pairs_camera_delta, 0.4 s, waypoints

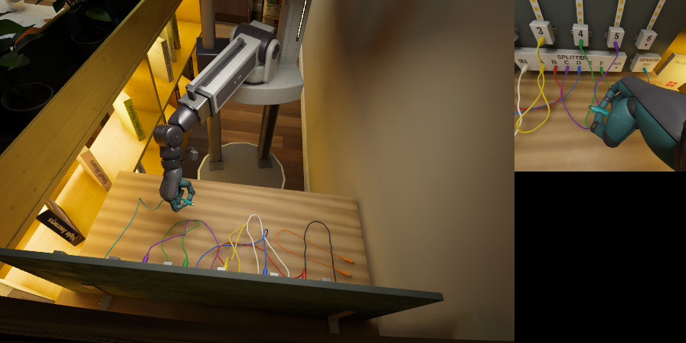R -225 106 842, 40 61 68, -48 77 -41, 0, tips 18 36 105, 20 56 103, 7 33 70, -8 28 65, -17 31 57. Base. Camera 899, 9 -58 -81

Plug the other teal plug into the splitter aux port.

position x=-40 y=+26 z=-26 rotation rx=+1.8 ry=+15.7 rz=+17.2 thumb thumb_x=+2 thumb_y=+16 thumb_z=-11 index index_x=+3 index_y=-13 index_z=-9 middle middle_x=+0 middle_y=+0 middle_z=+0 ring ring_x=+0 ring_y=+1 ring_z=-2 little little_x=+1 little_y=+0 little_z=+0 | base forward=+0 left=+0 turn_left=+0.0
